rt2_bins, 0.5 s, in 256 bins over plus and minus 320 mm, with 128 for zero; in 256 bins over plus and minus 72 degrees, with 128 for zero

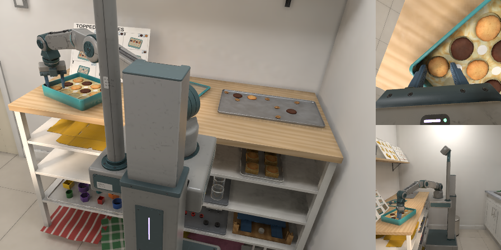R 398 675 47, 15 11 -98, 59 -81 0, 54. Base. Camera -745 -189 630, 85 16 -50, 22 -97 6

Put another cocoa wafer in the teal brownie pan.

0 133 110 150 128 128 128 117 128 128 128
